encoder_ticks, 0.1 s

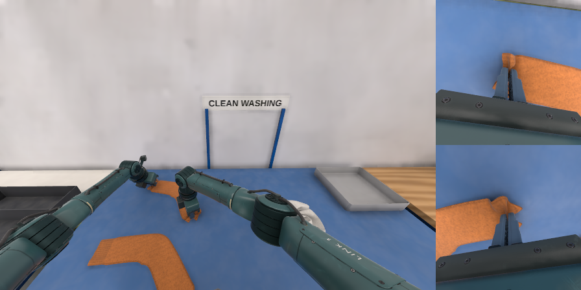R joints 65 -17 -79 38 61 -81 119, 501 111 815, 0 1 -100, -90 -43 0, 2. L joints 55 31 -49 47 56 -55 -1, 674 337 818, 47 -7 -88, -15 -99 0, 4. Torso joints 420. Base. Head 0 30. Camera 118 0 1373, 87 0 -50, 0 -100 0
2786,1857,1146,2479,2745,1121,3402,2,2668,2398,1485,2584,2681,1425,2031,4,420,0,0,2048,2048,2390

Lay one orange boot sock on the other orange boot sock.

2795,1889,1154,2561,2745,1083,3440,1,2656,2435,1488,2664,2674,1390,2071,6,420,0,0,2048,2047,2392
